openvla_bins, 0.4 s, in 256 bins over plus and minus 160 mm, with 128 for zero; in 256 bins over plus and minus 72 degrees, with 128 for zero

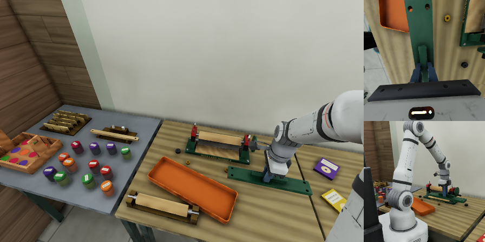R 326 214 643, 0 78 63, 24 -61 76, 16. Camera 728, 0 -77 -63

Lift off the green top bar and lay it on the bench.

156 196 116 128 128 128 19
